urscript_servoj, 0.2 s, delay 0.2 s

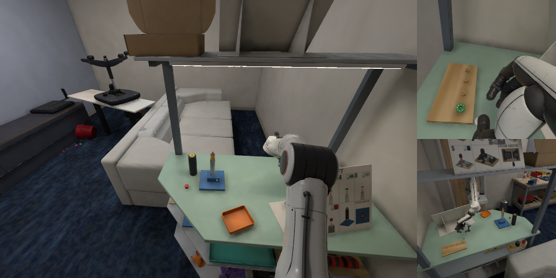R joints 10 41 83 -73 59 123, 765 -281 83, 40 -13 -90, -25 -97 3, 18, tips 24 39 154, 25 95 156, 9 62 106, -14 57 94, -30 56 85. Torso joints 496. Base. Camera 31 162 762, 83 6 -56, 7 -100 0
servoj([0.1825, 0.7225, 1.4452, -1.2699, 1.0234, 2.1455])
rq_move(221)
set_thumb([0.024, 0.039, 0.154])
set_index([0.025, 0.095, 0.156])
set_middle([0.009, 0.062, 0.106])
set_ring([-0.014, 0.057, 0.094])
set_little([-0.030, 0.056, 0.085])
set_torso([0.496])
set_base([0.000, 0.000, 0.0000])

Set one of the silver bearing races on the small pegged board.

servoj([0.2246, 0.7782, 1.3531, -1.1221, 1.0385, 1.7849])
rq_move(222)
set_index([0.024, 0.095, 0.156])
set_middle([0.008, 0.062, 0.105])
set_ring([-0.014, 0.057, 0.093])
set_little([-0.030, 0.056, 0.084])
set_base([0.000, 0.000, -0.0004])
